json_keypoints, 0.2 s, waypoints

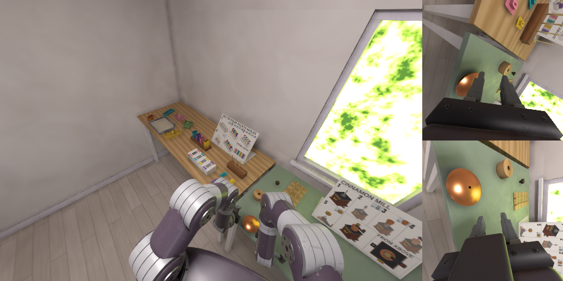R 420 -126 972, 74 -9 -66, 63 -23 74, 36. L 460 43 974, 71 -23 -67, 67 -7 74, 36. Base. Camera 21 34 1871, 71 28 -65, 37 -93 0
{"right": {"points": [331.3, -115.3, 1051.9, 402.6, -119.8, 951.4, 438.2, -132.9, 993.1]}, "left": {"points": [375.4, 70.9, 1054.3, 479.1, 40.9, 994.8, 441.2, 45.1, 953.3]}, "base": [0.0, 0.0, 0.000]}

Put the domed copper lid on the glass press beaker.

{"right": {"points": [347.3, -120.2, 1041.2, 405.8, -120.0, 925.8, 466.8, -142.4, 997.0]}, "left": {"points": [389.9, 61.2, 1043.2, 507.1, 29.7, 998.6, 442.4, 36.9, 927.6]}, "base": [-0.1, 0.0, 0.000]}
